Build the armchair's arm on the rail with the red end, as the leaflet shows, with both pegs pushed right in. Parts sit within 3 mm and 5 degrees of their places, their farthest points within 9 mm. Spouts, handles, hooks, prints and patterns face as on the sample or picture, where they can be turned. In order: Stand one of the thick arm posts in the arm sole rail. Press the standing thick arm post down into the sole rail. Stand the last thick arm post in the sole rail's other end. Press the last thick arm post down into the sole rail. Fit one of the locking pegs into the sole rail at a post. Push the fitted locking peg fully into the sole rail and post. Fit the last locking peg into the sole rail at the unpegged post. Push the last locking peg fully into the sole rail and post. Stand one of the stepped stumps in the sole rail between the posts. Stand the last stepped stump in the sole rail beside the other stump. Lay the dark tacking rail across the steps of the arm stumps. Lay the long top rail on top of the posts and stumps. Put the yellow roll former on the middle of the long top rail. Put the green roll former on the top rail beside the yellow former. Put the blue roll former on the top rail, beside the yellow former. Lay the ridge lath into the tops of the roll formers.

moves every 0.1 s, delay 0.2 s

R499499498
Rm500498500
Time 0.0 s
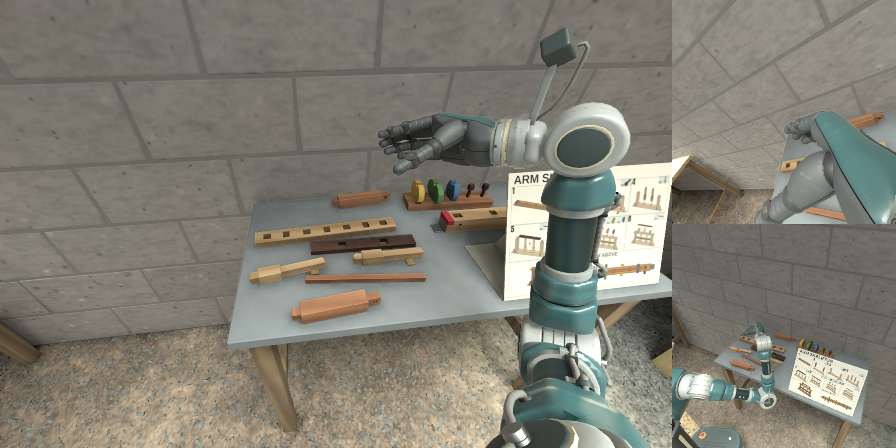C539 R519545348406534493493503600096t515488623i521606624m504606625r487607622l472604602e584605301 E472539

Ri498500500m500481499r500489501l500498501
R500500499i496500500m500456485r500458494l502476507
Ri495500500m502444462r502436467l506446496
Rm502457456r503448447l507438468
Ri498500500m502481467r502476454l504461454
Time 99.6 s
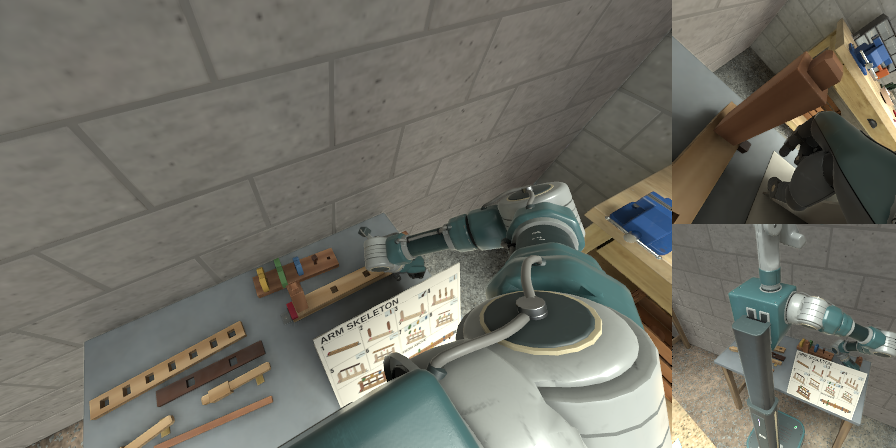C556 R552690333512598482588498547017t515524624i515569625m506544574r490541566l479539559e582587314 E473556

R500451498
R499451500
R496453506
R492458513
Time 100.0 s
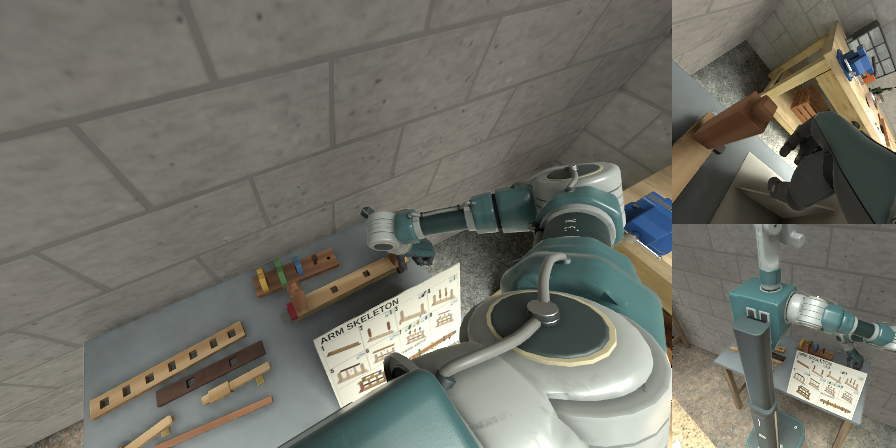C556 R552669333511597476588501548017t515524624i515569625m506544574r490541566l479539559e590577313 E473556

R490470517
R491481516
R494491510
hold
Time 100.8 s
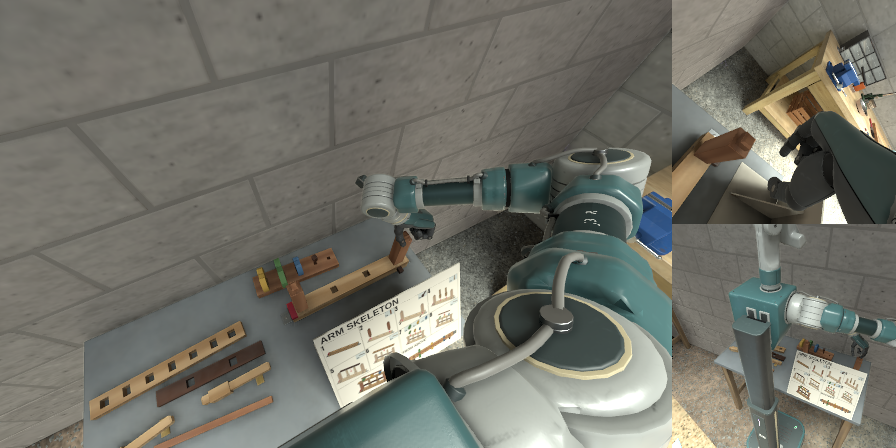C556 R548655340512596476588501547017t515524624i515569625m506544574r490541566l479539559e590573314 E473556

R490508515500500499500
R488511519e483507512
R489512517
R494512509
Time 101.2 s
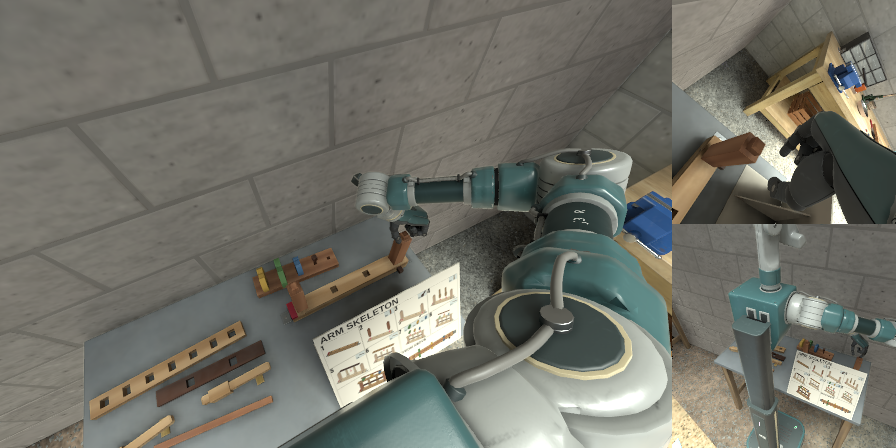C556 R544658346512596476588500547017t515524624i515569625m506544574r490541566l479539559e584575318 E473556

R500511502
R502507498
Ri500502501
hold
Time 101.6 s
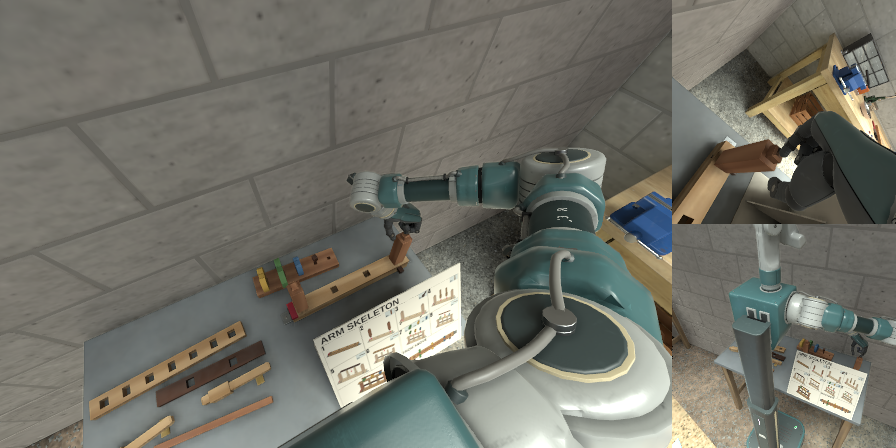C556 R543662349513596477588500547016t515524624i515567624m506544574r490541566l479539559e582577319 E473556

Ri500503501
R500502498
R500493498
R500482498i500504501
R499472498i500501500
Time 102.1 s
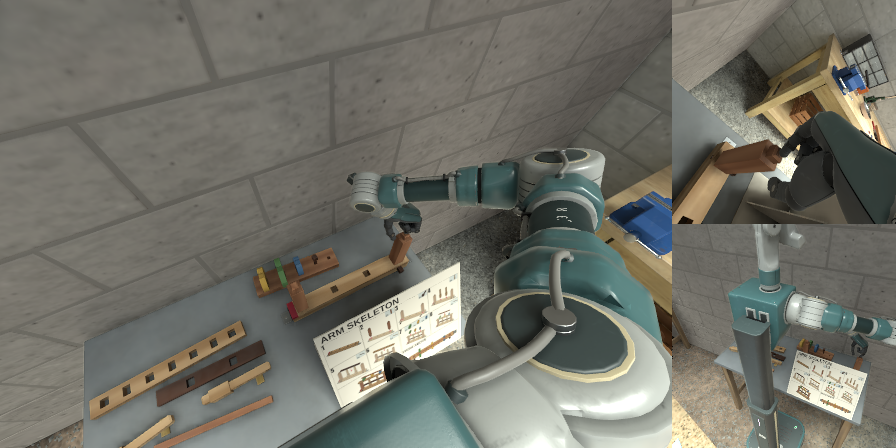C556 R543661349513596476588500548017t515524624i515569625m506544574r490541566l479539559e582577319 E473556

R499469497i500499500
R500479497
hold
R499499499
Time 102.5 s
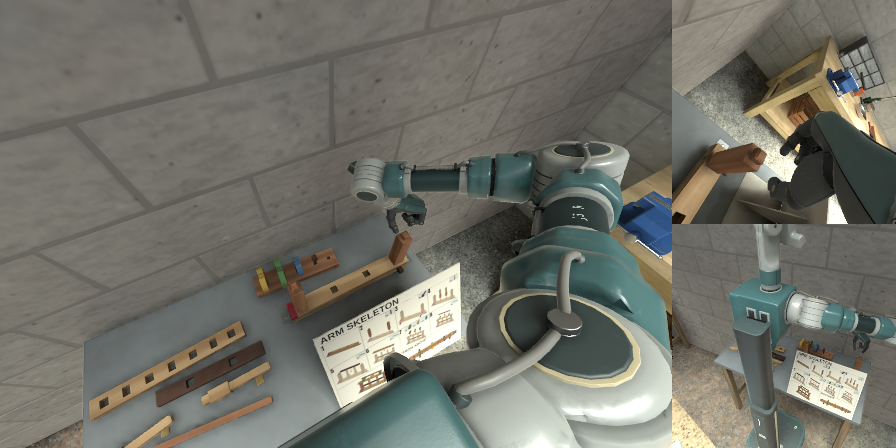C556 R543650349512596477588500548017t515524624i515570626m506544574r490541566l479539559e585573318 E473556

hold
hold
hold
R493504505500495500500t501499501i500501500
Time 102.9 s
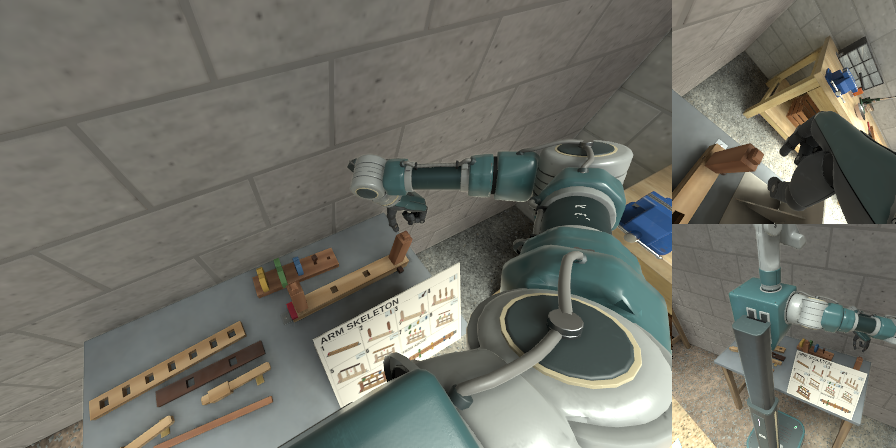C556 R543650349512596476588500548017t515524624i515570626m506544574r490541566l479539559e585573318 E473556

R485508513500489500500
R479510517500485501500
R478510519501484501500e485503509
R476512519501483501500
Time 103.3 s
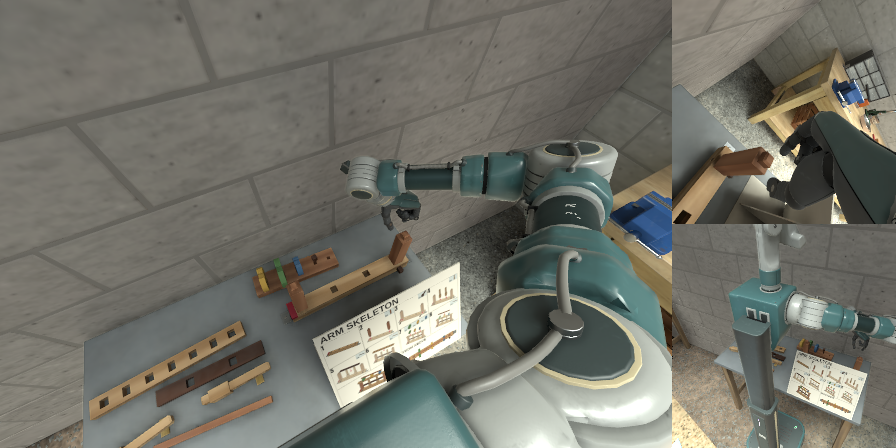C556 R537654355515596478579501562019t515523625i515570626m506544574r490541566l479539559e581575320 E473556

R474513519500481501500
R473513518500481501500
R472513518501481501500
R471513516501481502500
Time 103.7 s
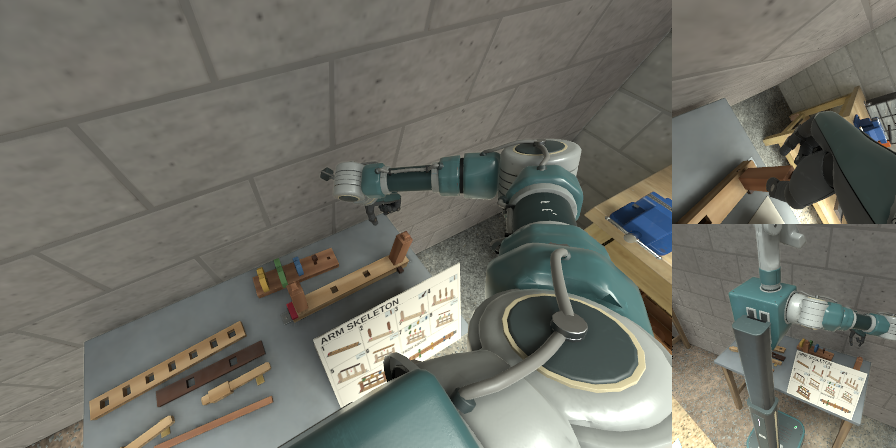C556 R527659363519597482561503579019t515523625i515570626m506544574r490541566l479539559e573578324 E473556

R470514513500481502500
R468514509500481501500
R466513505501481501500e482505506
R466512500500481501500e483504505
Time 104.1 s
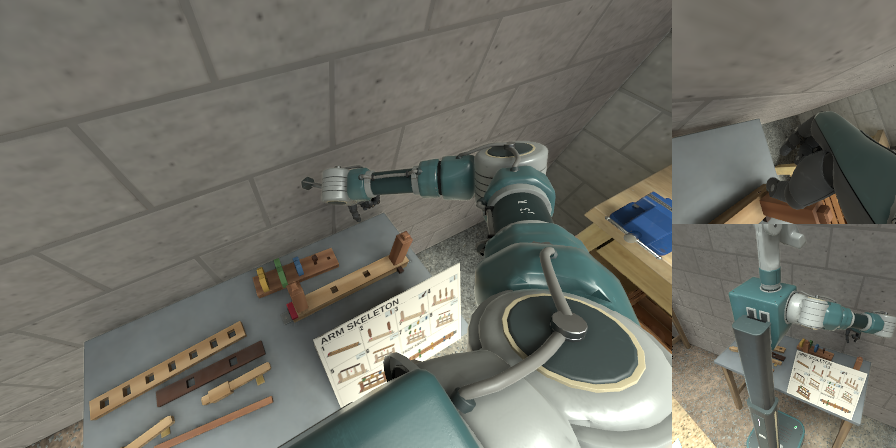C556 R514665369521597488536504593019t515523625i515570626m506544574r490541566l479539559e565581326 E473556

R467511494500481501500e486505503
R468509486500481501500e490506501
R470507479500481501500e492505501
R472507475500481501500
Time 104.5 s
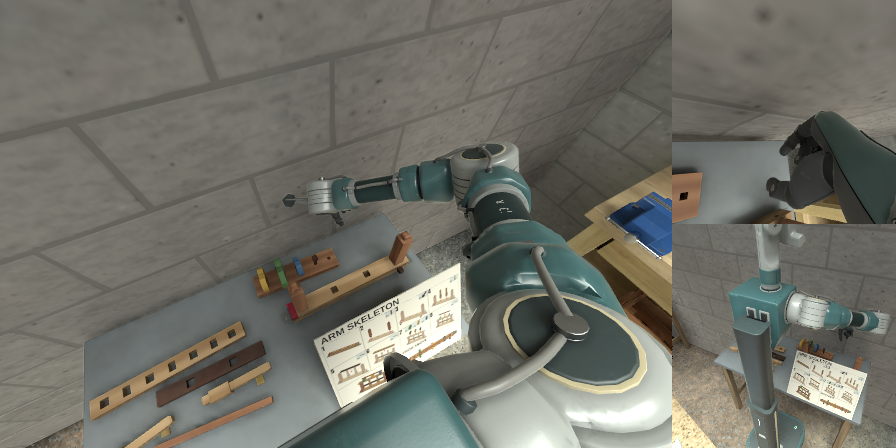C556 R500671367523597494508505600019t515523625i515570626m506544574r490541566l479539559e559583328 E473556

R474508474500481501500
R475511473499481501500
R476513474499481501500
R478518477499482501500e491507499
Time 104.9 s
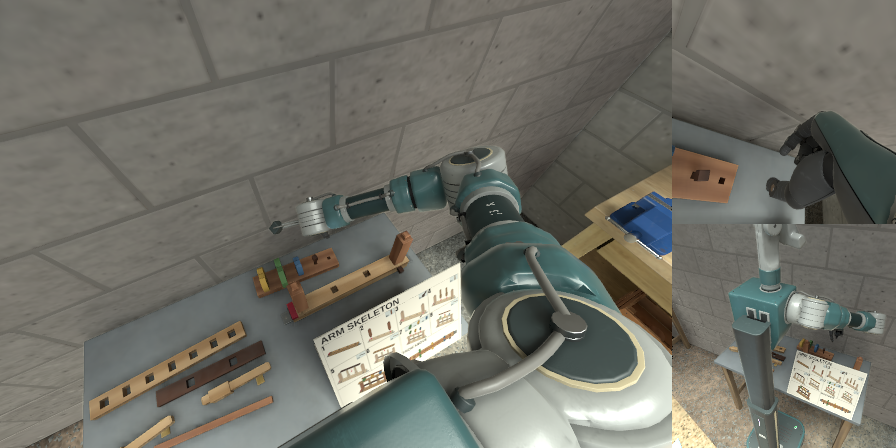C556 R487675355522597500475506597019t515523625i515570626m506544574r490541566l479539559e556586328 E473556

R482522482499483501500
R489522488499485500500
R495518493500489500500
R498510497500494501500
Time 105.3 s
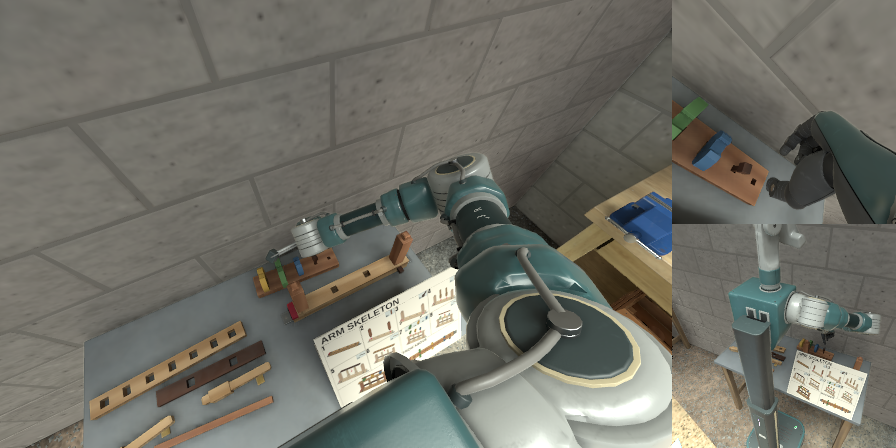C556 R481685348522598504453507588019t515523625i515570626m506544574r490541566l479539559e553590327 E473556

hold
hold
hold
R501509499500501500500
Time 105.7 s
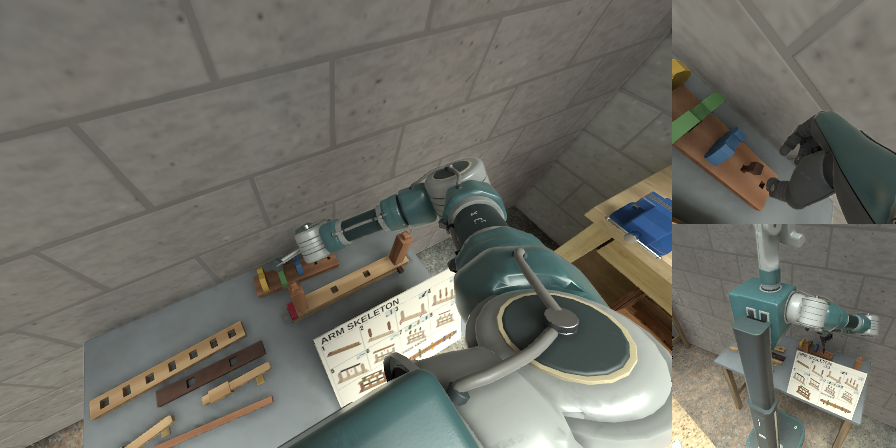C556 R481686348521598504450507586019t515523625i515570626m506544574r490541566l479539559e552591326 E473556

R502519499
R501524498501501499500e491512496
R501524499e489512496
R500520499
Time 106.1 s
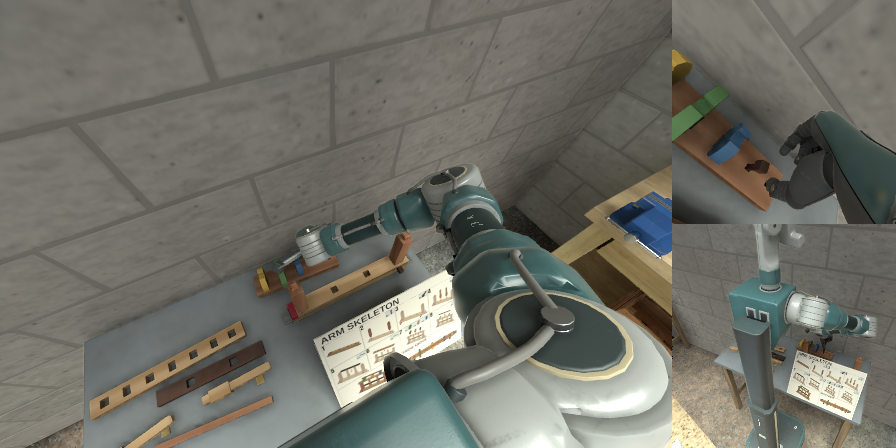C556 R481693348521598504451507587019t515523625i515570626m506544574r490541566l479539559e550594325 E473556

R500515498
R500508498
R500502499
hold
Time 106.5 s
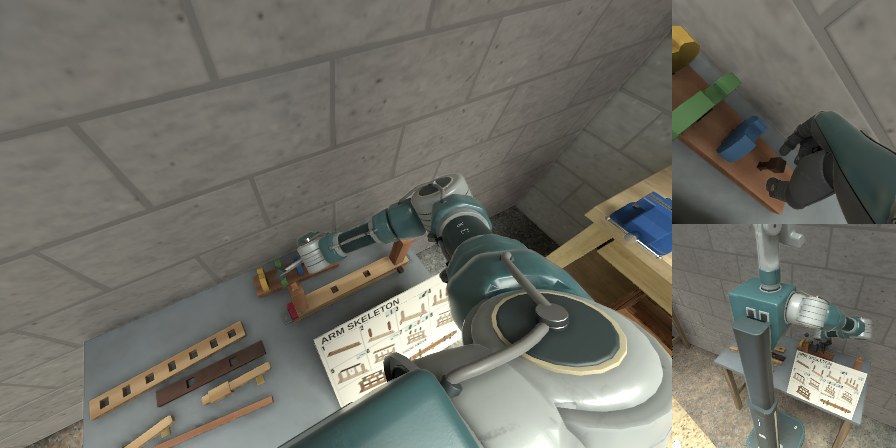C556 R482700348522598505451507587019t515523625i515570626m506544574r490541566l479539559e548598323 E473556

hold
Rt500506500i500494500
hold
Rt500506500i500494500
Rt499506500i500494500
Ri500494500
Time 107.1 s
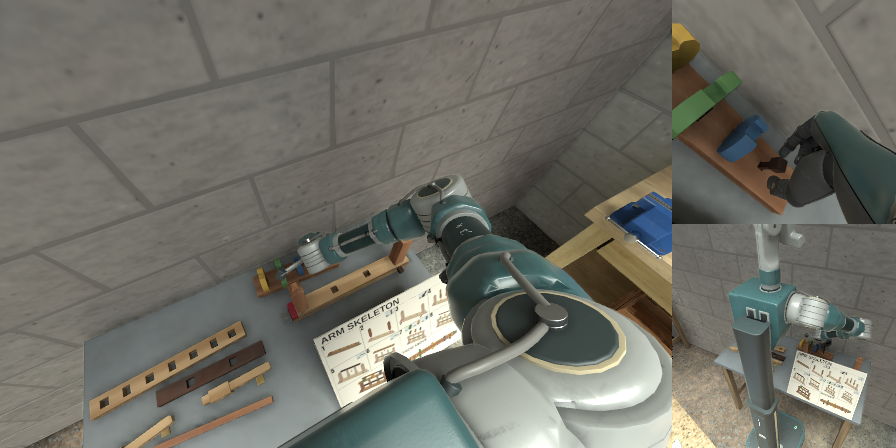C556 R482700348522598505451507587011t516529625i515565626m506544574r490541566l479539559e548598323 E473556

Rt500505500i501494500
Rt500506500i501493500
Rt501507498i501493498
Rt501513495i502487495m500500497r500500497l500500498
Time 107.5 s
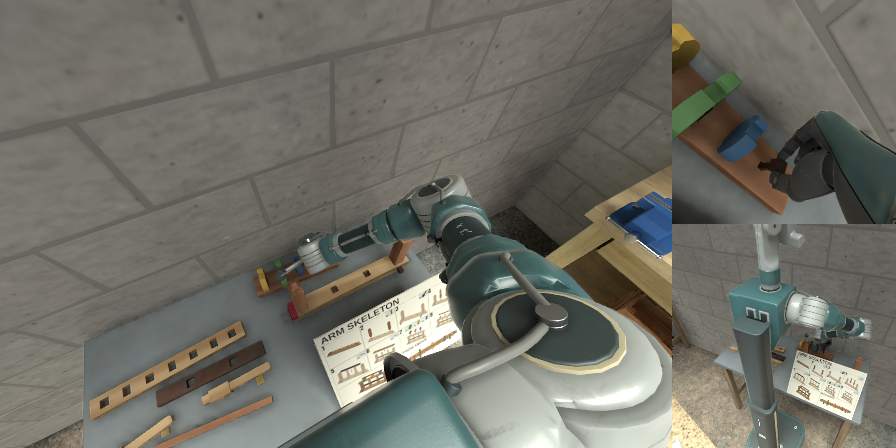C556 R482700348522598505451507587005t515532625i516561626m506544574r490541566l479539559e548598323 E473556

Rt502518492i503482492
R500497499500502500500t502518493i503483493m500500497r500500497l501500497
R500491499500506500500t502519494i503482493m500500497r500500497
R500485499500507500500m500500497l501501498
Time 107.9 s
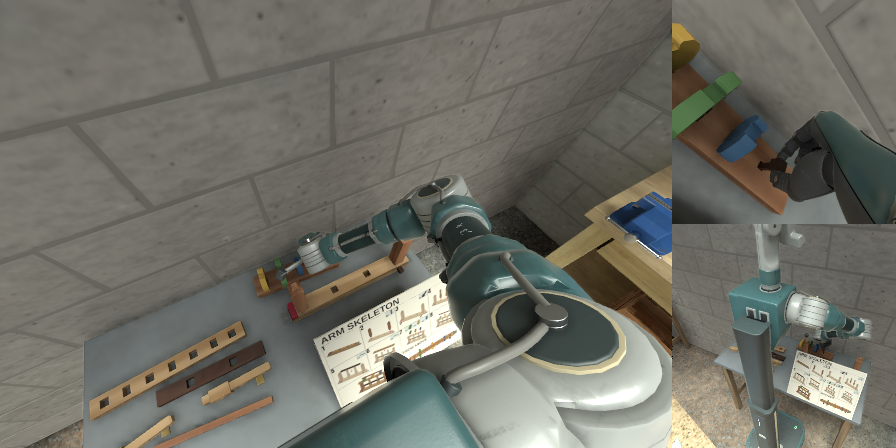C556 R482700348522598505451506587003t515534624i516559626m507544571r490541564l479539558e548598323 E473556

R499481499500505500500m500500497r500500497l500500498
R499479499
R500477499500501500500m500500497r500501497l500500498e506487506
R500481499e505488506
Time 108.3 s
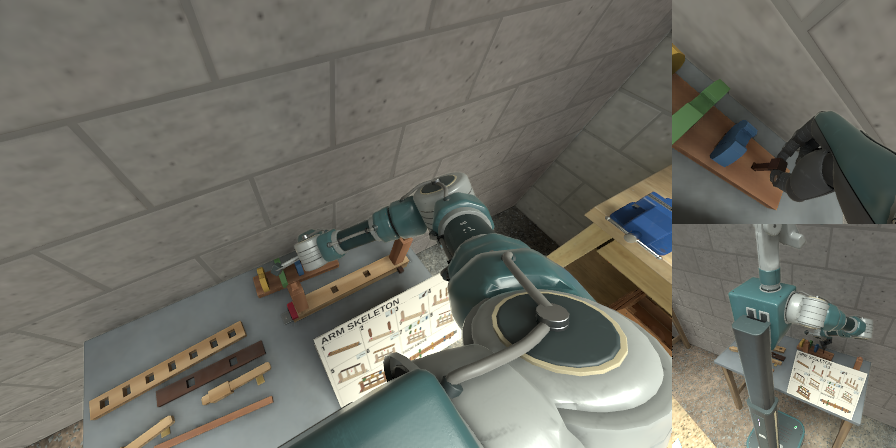C556 R482693348522598503459507591002t515534624i516559626m507544568r490541561l479540555e550595324 E473556

Rm500500497r500501497l500501498
R499498498
Rm500500497r500501498l500501498
hold
